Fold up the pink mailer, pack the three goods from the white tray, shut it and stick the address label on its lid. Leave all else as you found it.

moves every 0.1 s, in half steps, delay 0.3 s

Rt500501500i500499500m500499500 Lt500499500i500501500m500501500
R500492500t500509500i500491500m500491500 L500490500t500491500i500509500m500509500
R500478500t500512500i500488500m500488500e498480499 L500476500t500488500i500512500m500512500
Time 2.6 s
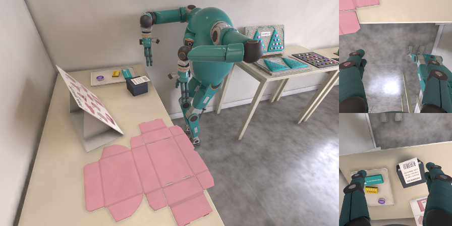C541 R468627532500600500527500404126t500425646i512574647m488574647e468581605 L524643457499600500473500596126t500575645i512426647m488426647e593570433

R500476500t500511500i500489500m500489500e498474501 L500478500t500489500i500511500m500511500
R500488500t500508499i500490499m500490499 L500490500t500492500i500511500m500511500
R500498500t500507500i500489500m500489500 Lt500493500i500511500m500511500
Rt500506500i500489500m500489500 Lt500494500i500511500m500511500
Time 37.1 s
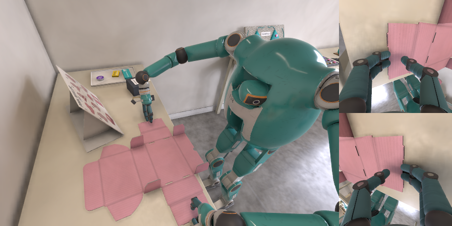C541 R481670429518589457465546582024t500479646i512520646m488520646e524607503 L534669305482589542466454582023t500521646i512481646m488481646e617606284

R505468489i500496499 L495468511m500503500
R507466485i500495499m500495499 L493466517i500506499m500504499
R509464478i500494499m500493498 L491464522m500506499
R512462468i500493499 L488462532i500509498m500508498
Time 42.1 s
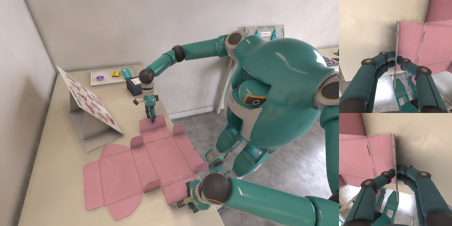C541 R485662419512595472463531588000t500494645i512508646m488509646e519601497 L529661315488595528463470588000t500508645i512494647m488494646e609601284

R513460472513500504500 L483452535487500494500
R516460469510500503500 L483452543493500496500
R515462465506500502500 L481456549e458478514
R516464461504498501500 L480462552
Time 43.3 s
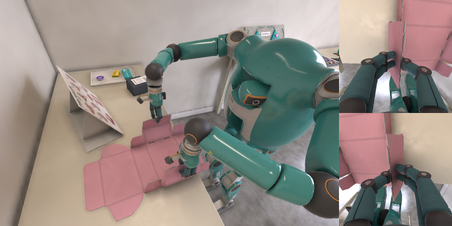C541 R492643401506599488461513591000t500492646i512508646m488508646e510593478 L521642333495599512461487591000t500510646i512494646m488494646e589592291

R500498500t500512494i500492497m500493498 L499498502t500487494i500508497m500508497
R501496498t500504498i500497499m500498499 Lt500496498i500503499m500503499
R499496498t500499500i500501500m500501500 L498496501t500501500i500499500m500499500
Rt500498500i500502500m500502500 L498496501t500502500i500498500m500498500
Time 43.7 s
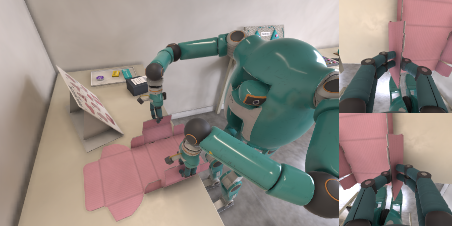C541 R493643400506599488461514591000t500492646i512508646m488508646e510592478 L521642333495599512461487591000t500510646i512494646m488494646e589592291

R498498499t500497500i500503500m500503500 L499498502t500503500i500497500m500496500
R496496499t500497499i500504500m500504500 L498498506t500503500i500496500m500496500
R483488493t500487499i500512500m500513500 L491496522502500499500t500511499i500487500m500487500
R471480485502500501500t500486499i500514500m500514500 L483498541t500511498i500486499m500486499
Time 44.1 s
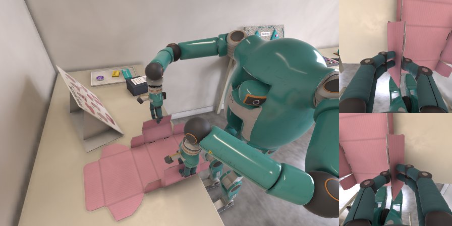C541 R493642399506599487461514591004t500490647i512510646m488510646e510592478 L521642333495599512462487591003t500513646i512492647m488492646e589592291

R465486479506500500500t500491499i500509500m500510500 L475514561501500496500t500507499m500490500
R462496474508500500500t500498500i500502500m500502500 L469534572502500492500t500501500i500496500m500496500
R458500473508500500500i500498500m500497500 L477556556m500500501
R459500471508500502500 L486570533501500498500i500502500
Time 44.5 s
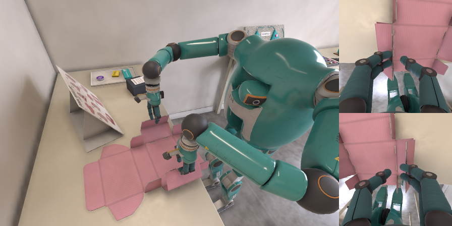C541 R489639398506599488461514591024t500479646i512520647m488520646e509591475 L519641338496599513461486591023t500521646i512481647m488482646e586593294

R461502471508500502500t500501500 L494576513i500502500m500501500
R461502471508500500500 L499574504i500502500
R461504471508500500500 L500564500
R464510474508500502500 L500552500
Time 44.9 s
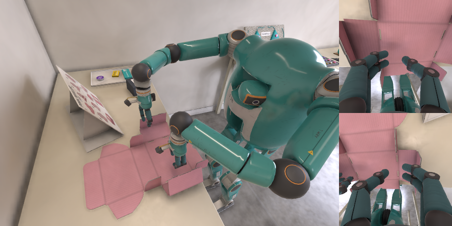C541 R481639392506600494461508592028t500477646i512522647m488522646e508588463 L514652350500599514461487591028t500523646i512477647m488478647e578599304

R472522481506500502500 L500538500
R483532488504500501500 L500528500e502506501
R493522496 L500520500
R499508498 L500514500
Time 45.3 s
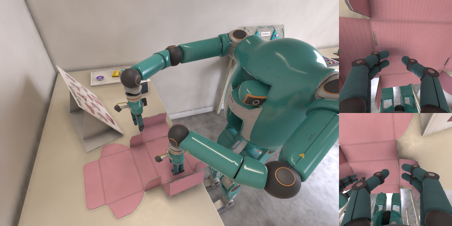C541 R472640386506600500461502592027t500477646i512522646m488521646e510585448 L514666351500599514461487591027t500522646i512479646m488479646e579606306

L500514500
R498502499
Li500498502m500499501
Li500497503
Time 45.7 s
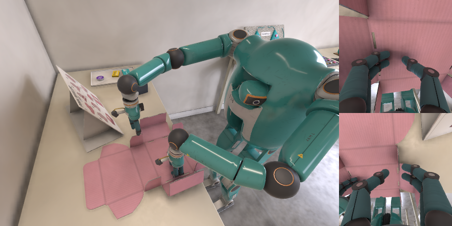C541 R470644385505600502461500592027t500477646i512522646m488521646e511586444 L514670350499599514461487591026t500522646i512480645m488479646e579606307

Lm500498502
Li500496503
R496498499 Li500496503
R494498498 L499514502
Li500495503
Lm500497501
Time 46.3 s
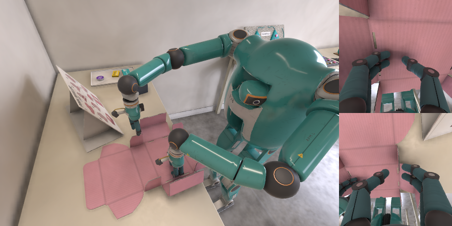C541 R470645385505600502461500592027t500477646i512521646m488521646e511586444 L514670350499599513461488591025t500523646i512481645m488480646e579606307

R498498499
L499514502i500494504
R498512501t500503499i500498500m500499500
R497534503t500513496i500491498m500492498
R496550507500498500500t500504499i500498500m500498500 Li500494503m500498501
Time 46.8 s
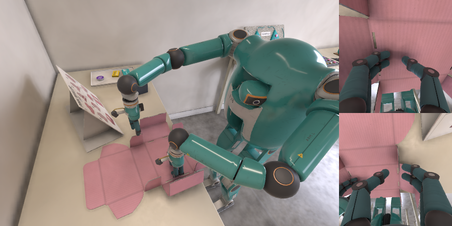C541 R470644385505600502461500592027t500477646i512521646m488521646e511586443 L514670350499599513461488591026t500523646i512480646m488479646e579606307

R496552507t500513496i500490497m500490497 Li500493503m500498501
R496552505500498500500t500496502i500501501m500501501
R498554508
R496542505
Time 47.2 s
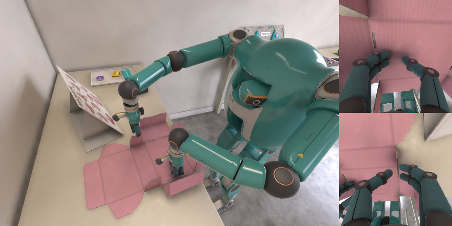C541 R470652386505600502460500592015t500485644i512517646m488517645e512589443 L514670350499599513461488591026t500523646i512480646m488479647e579606307

R498518501 Li500493503
R498502499
Ri500501500
Li500492503
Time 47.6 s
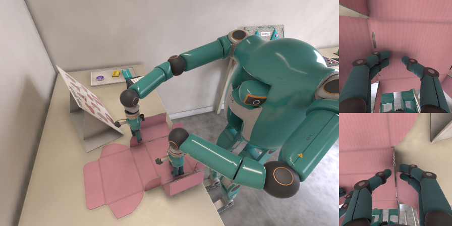C541 R470662387505600502460500592018t500482645i512517646m488517646e513594443 L514670350499599513461488591026t500523646i512479646m488478647e579606307

hold
R498502499
R498504499
Lm500499500
Li500492503
hold
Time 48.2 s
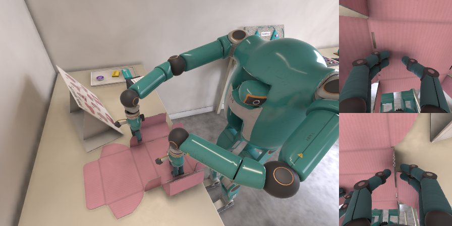C541 R470662387505600502460500592019t500482645i512518647m488517646e513595443 L514670351499599513461488591027t500523646i512479646m488478647e579606307

hold
Rt500505500i500495500m500496500 Li500492503
hold
Ri500495500m500496500 Lm500501500
Rt500505500i500495500m500496500
Rt500505500i500495500m500496500 Li500491503
Ri500495500m500496500
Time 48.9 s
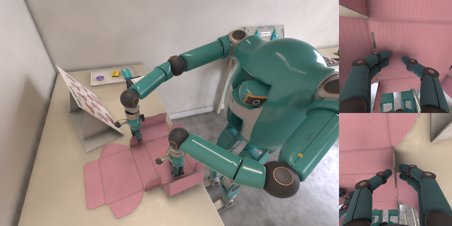C541 R470662387505600502460500592014t500485645i512515647m488515646e513595443 L514670351499599513461488591027t500523646i512479646m488478647e579606307

Rt500505500i500495500m500496500
Rt500505500i500495500m500496500
R500502500499500504500t500499500i500499500m500496500e495496515
R506502502496500511500t500505498i500495498m500497499
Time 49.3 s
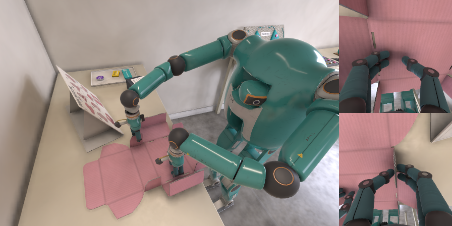C541 R470662387505600502460500592003t500490645i512510647m488511646e513595443 L514670351499599513461488591027t500523646i512479646m488479647e579606307

R511502505492500520500t500517491i500486493m500488494
R516502509488500526500t500528483i500479488m500481489
R518500510487500529500t500529480i500476486m500479488 Li500491504
R519500508487500529500t500528481
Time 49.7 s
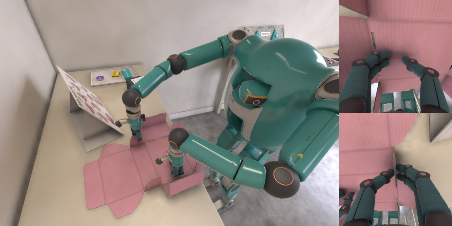C541 R470662387502600501460500592001t500490646i512508647m488508647e512594447 L514670351499599513461487591027t500523646i512479646m488479647e579606307

R519500508485500529500
R519502508485500529500
R519504506486500531500
R521504506486500531500 Li500490504
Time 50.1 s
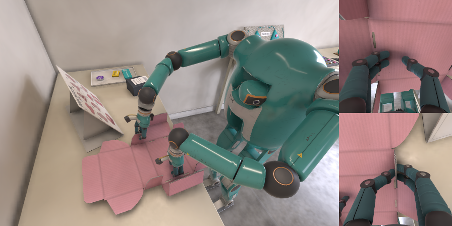C541 R473661389479597492460499592000t500494644i512507647m488507645e511597463 L514670351499599513461487591026t500523646i512479646m488479647e579606307

R521506506484500531500e519536541
R519508506484498531500e528552540
R519510508487500529500e533562535 Li500489504
R517514507486500531500e539566531
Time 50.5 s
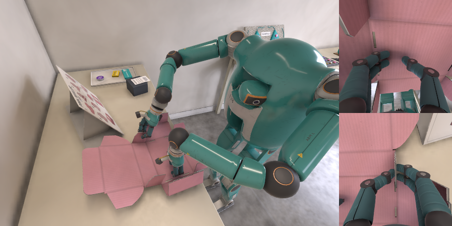C541 R476661391457589482460499592000t500494644i512507647m488507645e512601474 L514670351499599513461487591026t500523646i512479646m488479647e579606307

R515514505487500529500e542564527
R513514504489500522500e544560522
R508512502493500515500e533544514
R504510501
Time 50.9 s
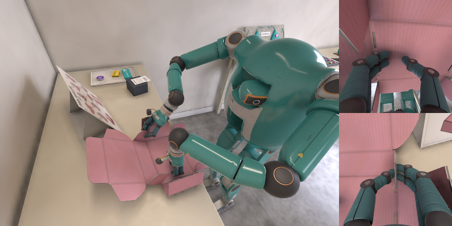C541 R480661392438574473459500591000t500494644i512507647m488507645e519613482 L514670351499599513461487591026t500523646i512479647m488479647e579606307

R500510500499500502500 Li500489503
Ri500475486m500480491
Li500488503
L502502501
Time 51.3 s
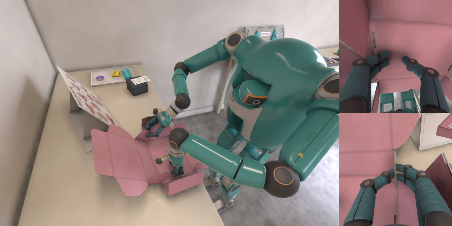C541 R482662393430565469459500591000t500494644i512507647m488507645e525621485 L514670351499599513461487591026t500523646i512479647m488479647e579606307

L507480504
L513448506502498499500
L515418511i500501500
L528418511501498498500i500508498
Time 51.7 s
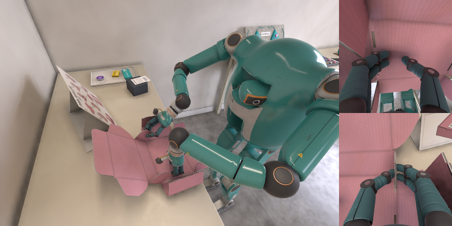C541 R482662393430564469459500591000t500494644i512507647m488507645e525621485 L514669351499599513461487591028t500523646i512475648m488479647e579606307

L546436506495498496500i500510497
L568458498491500495500
L585484490487500494500e530486465
L584500486487500494500
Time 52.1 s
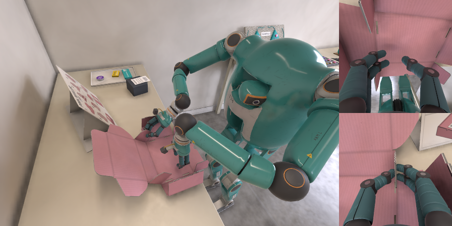C541 R482662393430564469459500591000t500494644i512507647m488507645e525621485 L519653353499599513459487591029t500523646i512473648m488479647e580601303

L571504488489502495500
Rt500527483i500474485 L547502491493502496500
L520504496497500497500
hold
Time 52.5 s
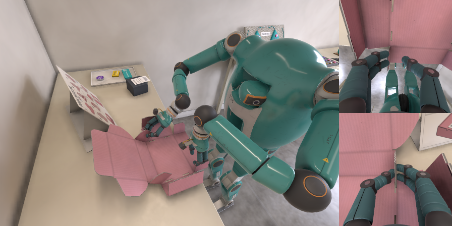C541 R482662392430564469459500591000t500494644i512507647m488507645e525621485 L537649351502600504459497591027t500523646i512478647m488479647e585598296

hold
hold
hold
hold
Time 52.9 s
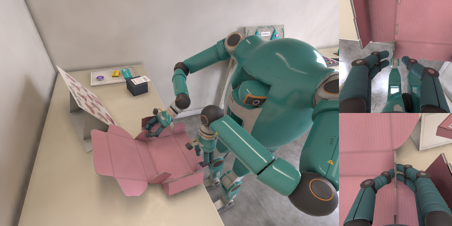C541 R482662393430564469459500591000t500494644i512507647m488507645e525621485 L541649350503600501460500591027t500523646i512478647m488479647e588598294

L498502499
hold
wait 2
L500516500499502504500t500497499i500502499m500502499
L500530500498502506500t500487496i500509497m500510497
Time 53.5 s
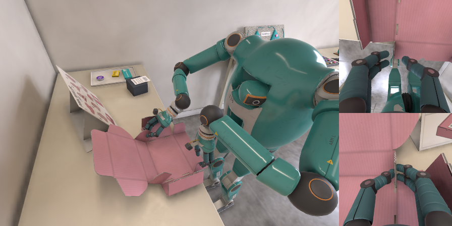C541 R482662393430564469459500591000t500494644i512507647m488507645e525621485 L541650350503600501460500591027t500523646i512478647m488479647e588598294

L502534501498502508500t500497499i500502499m500503499
L502534501496502507500t500488496i500509498m500510498
L501534498496502507500t500504502i500499502m500498502
L500530500498502508500t500497500i500502501m500502500
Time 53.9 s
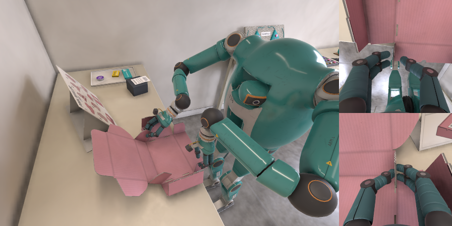C541 R482662393430564469459500591000t500494644i512507647m488507645e525621485 L541654350500600500461500592016t500516644i512483645m488484645e589599294

L501520498t500507503i500496502m500495502
Ri500473484m500481491 Li500498501
Lm500497501
L500500500
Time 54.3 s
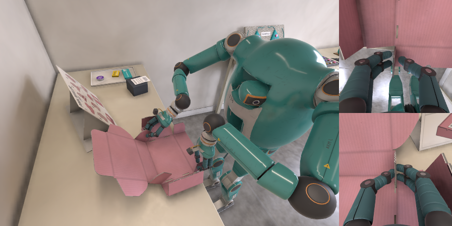C541 R482662393430564469459500591000t500494644i512507647m488507645e525621485 L541660350495600498462500592012t500514644i512484646m488486646e591603294

Lt500496500i500504500m500505500
Lt500495500i500505500
Lt500495500i500505500m500505500
Lt500495500i500505500m500506500
Lt500495500i500505500m500506500
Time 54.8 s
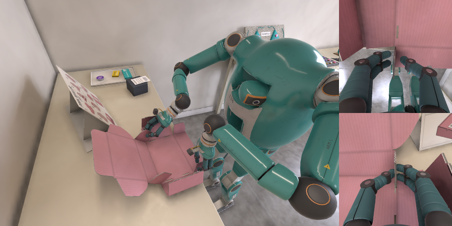C541 R482662393430564469459500591000t500494644i512507647m488507645e525621485 L541661350495600498462500592019t500519646i512483647m488483647e591603294

Lt500495500i500505500m500506500
Lt500495500i500506500m500506500
Li500503500m500501500
Lt500489494i500508496m500509495
